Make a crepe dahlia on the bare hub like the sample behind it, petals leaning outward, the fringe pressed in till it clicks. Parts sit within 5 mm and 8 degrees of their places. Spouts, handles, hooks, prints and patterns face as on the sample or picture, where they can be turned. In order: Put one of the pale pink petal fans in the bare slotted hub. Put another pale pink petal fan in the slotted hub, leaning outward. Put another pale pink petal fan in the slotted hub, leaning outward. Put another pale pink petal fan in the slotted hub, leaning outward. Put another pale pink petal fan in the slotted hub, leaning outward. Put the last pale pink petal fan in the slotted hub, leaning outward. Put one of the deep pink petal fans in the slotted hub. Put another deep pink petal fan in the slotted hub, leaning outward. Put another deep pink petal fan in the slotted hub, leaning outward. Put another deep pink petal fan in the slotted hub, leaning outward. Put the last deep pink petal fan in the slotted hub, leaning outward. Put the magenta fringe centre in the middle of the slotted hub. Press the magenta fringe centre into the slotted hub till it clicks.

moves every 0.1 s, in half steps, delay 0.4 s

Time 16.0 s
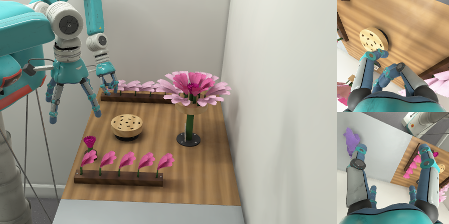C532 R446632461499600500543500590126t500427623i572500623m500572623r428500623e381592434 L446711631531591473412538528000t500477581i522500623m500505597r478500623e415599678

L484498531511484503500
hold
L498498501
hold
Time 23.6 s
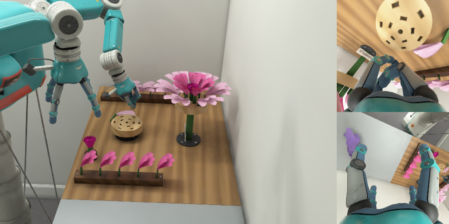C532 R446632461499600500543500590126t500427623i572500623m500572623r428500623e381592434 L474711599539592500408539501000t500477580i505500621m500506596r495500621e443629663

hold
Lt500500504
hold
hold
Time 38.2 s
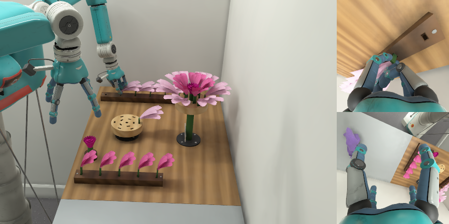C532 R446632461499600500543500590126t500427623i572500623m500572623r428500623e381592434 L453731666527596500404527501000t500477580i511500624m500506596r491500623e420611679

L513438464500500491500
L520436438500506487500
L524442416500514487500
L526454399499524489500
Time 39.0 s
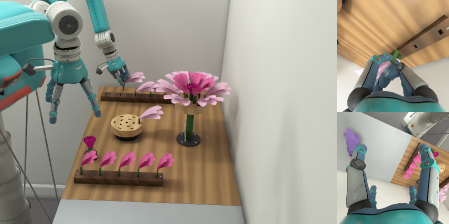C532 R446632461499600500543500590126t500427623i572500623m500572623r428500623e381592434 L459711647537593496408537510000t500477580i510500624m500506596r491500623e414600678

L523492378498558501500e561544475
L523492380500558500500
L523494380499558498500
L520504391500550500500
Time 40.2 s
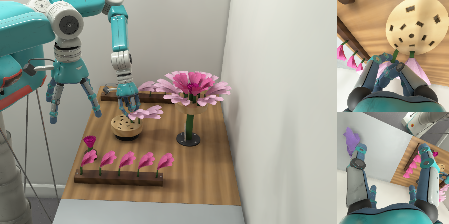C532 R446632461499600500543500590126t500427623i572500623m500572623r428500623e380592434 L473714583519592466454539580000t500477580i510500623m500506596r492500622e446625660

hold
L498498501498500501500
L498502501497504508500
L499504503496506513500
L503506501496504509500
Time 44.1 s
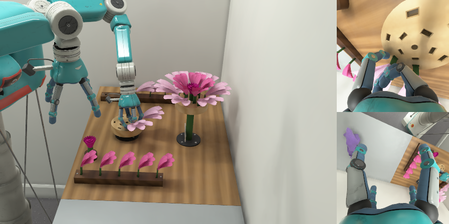C532 R446632461499600500543500590126t500427623i572500623m500572623r428500623e381592434 L473724582513592464454538580000t500477580i518500623m500506596r479500622e448631657

L486430525503492494500r501500499
L484428542503484494500r499500501
L481440568506474495500
L480458592508464498500
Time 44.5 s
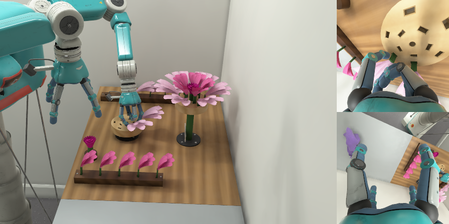C532 R446632461499600500543500590126t500427623i572500623m500572623r428500623e381592434 L473717584514592464454538580000t500477580i518500623m500506596r483500622e447625659

L476476611508456503500
L477488620505452504500
L477492625505450506500m500508487
L478494626505450506500
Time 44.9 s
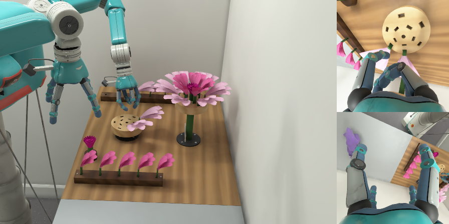C532 R446632461499600500543500590126t500427623i572500623m500572623r428500623e381592434 L469705598523593472441536572000t500477580i518500623m500506596r482500623e435614669

L481502625504452507500
L486512622503452505500
L493528616502456504500
L501544610502460504500
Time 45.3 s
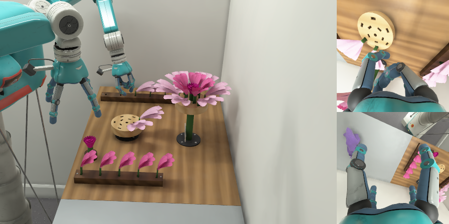C532 R446632461499600500543500590126t500427623i572500623m500572623r428500623e381592434 L464703625527595485417531547000t500477580i518500623m500506596r482500623e419603677

L510556598501466502500
L516564584500472500500
L519562562500480500500
L521554541500486500500
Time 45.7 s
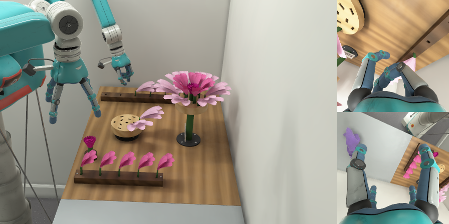C532 R446632461499600500543500590126t500427623i572500623m500572623r428500623e381592434 L462709651527596495405528517000t500477580i518500623m500506596r482500623e413599678

L522544520
L519534506502498499500
L514522502
L509512500
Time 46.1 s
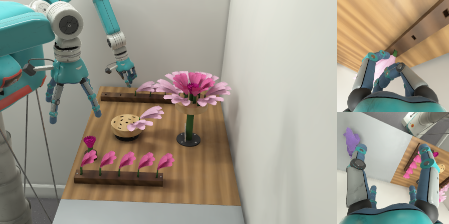C532 R446632461499600500543500590126t500427623i572500623m500572623r428500623e380592434 L466722664527596499404527503000t500477580i518500623m500506596r482500623e420607678

hold
hold
hold
L501502502
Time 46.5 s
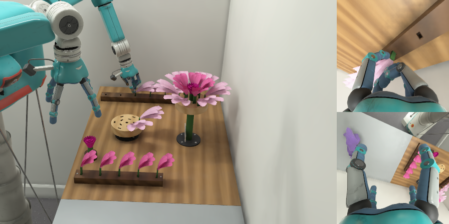C532 R446632461499600500543500590126t500427623i572500623m500572623r428500623e380592434 L470729666528596500404528501000t500477580i518500623m500506596r482500623e424613677

L503508501
L503510501
L504506500
L503502501
hold
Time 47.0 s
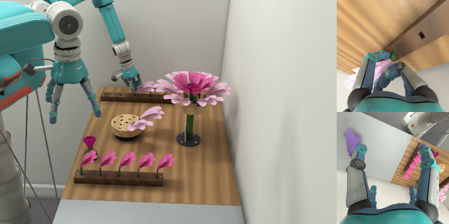C532 R446632461499600500543500590126t500427623i572500623m500572623r428500623e381592434 L470730666528596500404528501000t500477580i518500623m500506596r482500623e425614677

hold
hold
Li489500498r510500499
hold
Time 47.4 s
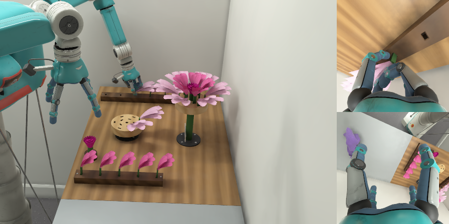C532 R446632461499600500543500590126t500427623i572500623m500572623r428500623e381592434 L471731666528596500404528501000t500477580i518500623m500506596r482500623e426615677

Li489500498r510500499
Li488500496r512500496
Li487500495r513500495
Li487500494r513500494
hold
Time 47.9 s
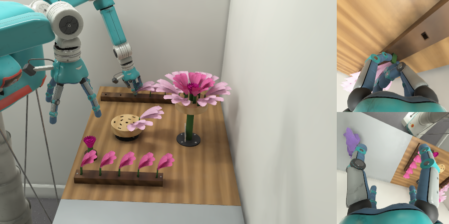C532 R446632461499600500543500590126t500427623i572500623m500572623r428500623e381592434 L471731666528596500404528501000t500477580i510500623m500506596r489500623e426615677

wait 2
L500492500
L500484500
L500472500
L500460496
L497446481500500496500
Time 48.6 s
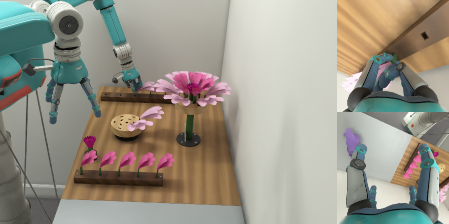C532 R446632461499600500543500590126t500427623i572500623m500572623r428500623e381592434 L471731666528596500404528501000t500477580i509500623m500506596r490500624e425615677

L492438463500500491500
L489436440501494488500
L489440418500484487500
L493452400501470488500
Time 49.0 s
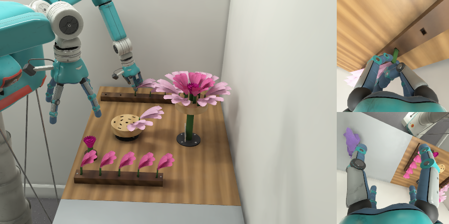C532 R446632461499600500543500590126t500427623i572500623m500572623r428500623e381592434 L471723664529596500404529501000t500477580i509500623m500506596r490500623e422609677

L499466388501454493500
L503478379500440496500e577546467
L505486378501430497500e602562445
L507488375502426499500
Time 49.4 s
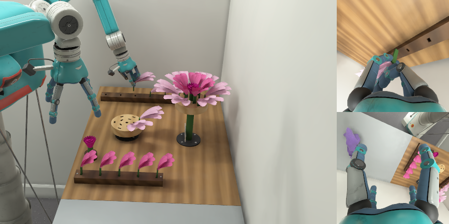C532 R446632461499600500543500590126t500427623i572500623m500572623r428500623e381592434 L469711648537593505408537490000t500477580i509500623m500506596r490500623e419604678

L503494379501426502500
L506500398502436499500
L506512420502448499500
L507524452500464500500
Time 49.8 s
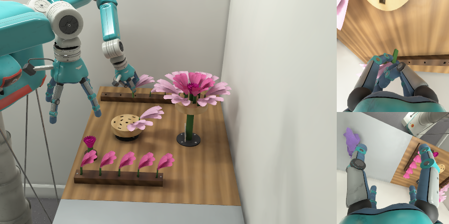C532 R446632461499600500543500590126t500427623i572500623m500572623r428500623e380592434 L471708618530592524427539443000t500477580i509500623m500506596r490500623e439617667

L507532478499478498500
L505530497499490498500e509518482
L503520505
L500508504500500500500
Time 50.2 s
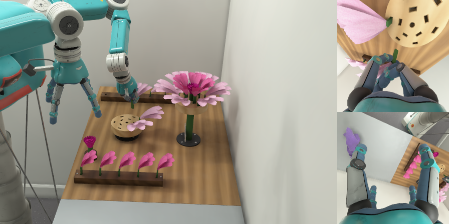C532 R446632461499600500543500590126t500427623i572500623m500572623r428500623e380592434 L472711603520592533451539422000t500477580i509500623m500506596r490500623e453628650

hold
hold
hold
L500498500
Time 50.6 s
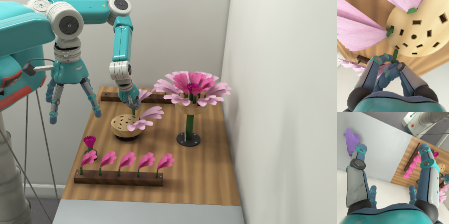C532 R446632461499600500543500590126t500427623i572500623m500572623r428500623e380592434 L473716604520592534453539421000t500477580i509500623m500506596r490500623e454631648

L502500499501498506500
L502504499503496510500
L503506501
L501508502501500502500
L497508504
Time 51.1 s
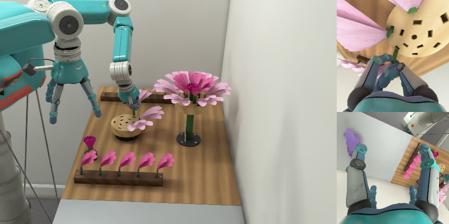C532 R446632461499600500543500590126t500427623i572500623m500572623r428500623e381592434 L473716603517592535453538421000t500477580i508500623m500506596r491500623e454631648

L497508504
L499508503
L498508501
L498506501
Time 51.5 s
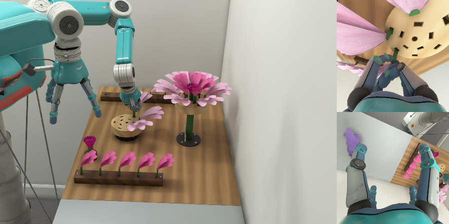C532 R446632461499600500543500590126t500427623i572500623m500572623r428500623e381592434 L474718604515592535453538421000t500477580i508500623m500506596r491500623e454633647

L498504501
hold
hold
hold
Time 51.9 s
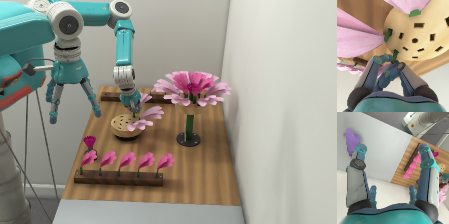C532 R446632461499600500543500590126t500427623i572500623m500572623r428500623e381592434 L474720604515592535453538421000t500477580i508500623m500506596r491500623e454634646

L498502501
L498506501
L498512501
L498516501
L498514501
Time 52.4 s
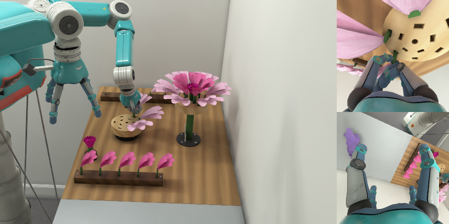C532 R446632461499600500543500590126t500427623i572500623m500572623r428500623e381592434 L474721604515592535453538421000t500477580i508500623m500506596r491500623e454634646

L498510501
hold
hold
hold
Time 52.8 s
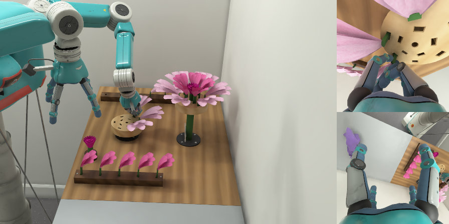C532 R446632461499600500543500590126t500427623i572500623m500572623r428500623e381592434 L474723604515592536453538421000t500477580i508500623m500506596r491500623e455636646

Li508500500r492500500
hold
Li508500500r492500500
Li508500499r491500500
Li506500500r496500500
Li504500501r499500500
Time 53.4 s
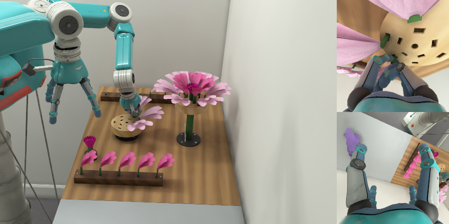C532 R446632461499600500543500590126t500427623i572500623m500572623r428500623e381592434 L474724604515592535453538421000t500477580i509500622m500506596r489500623e455636645

Li505500504
hold
Li504500503
Lt500500505i503500502
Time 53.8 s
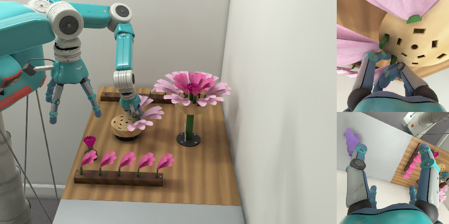C532 R446632461499600500543500590126t500427623i572500623m500572623r428500623e381592434 L473724604515592535453538421000t500477580i517500622m500506596r481500623e454636645

Li502500501
Li500500499
Li499500497
L499492498i501500497
L496480497i501500497
L495462494i502500499
L493444495499502498500i500500501
L490432507496510497500
